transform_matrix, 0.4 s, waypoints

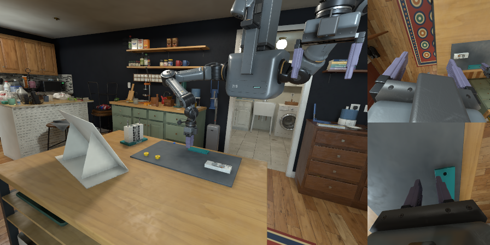R 324 -218 55, 0 0 -100, -95 -30 0, 34. L 542 374 470, 0 0 -100, 0 -100 0, 94. Base. Camera 1086 425 432, -72 -66 -23, -68 73 5
right matrix: 0.298 -0.955 0.002 0.324 -0.955 -0.297 0.005 -0.218 -0.004 -0.003 -1.000 0.055; gripper: 0.034
left matrix: 1.000 0.000 0.001 0.542 0.000 -1.000 -0.002 0.374 0.001 0.002 -1.000 0.470; gripper: 0.094
base: 0.000 0.000 0.000

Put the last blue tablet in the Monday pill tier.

right matrix: 0.297 -0.955 0.002 0.297 -0.955 -0.297 0.003 -0.378 -0.002 -0.003 -1.000 0.050
left matrix: 1.000 0.000 0.001 0.542 0.000 -1.000 0.000 0.374 0.001 0.000 -1.000 0.470
